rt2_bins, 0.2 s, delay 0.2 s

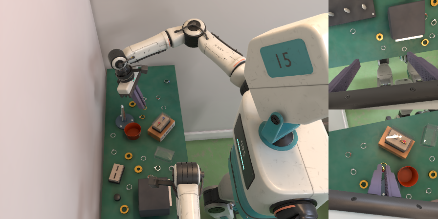R 452 -383 106, -28 8 -95, 31 95 -1, 8. L 320 99 182, 0 0 -100, 0 -100 0, 128. Base. Camera 391 417 1145, -3 -59 -80, -100 5 0

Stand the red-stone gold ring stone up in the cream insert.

0 139 161 130 119 100 130 243 128 128 128 128 128 128 0 128 128 128
